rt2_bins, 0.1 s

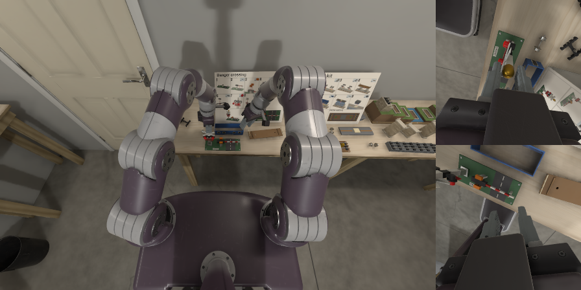R 518 -139 180, 0 24 -97, 51 -83 -21, 33. L 506 47 169, -1 2 -100, 99 12 -1, 26. Base. Head 0 60. Camera 11 -1 867, 49 0 -87, 0 -100 0

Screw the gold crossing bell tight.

0 128 128 128 128 128 128 166 128 129 128 129 127 170 184 128 128 128 128 128
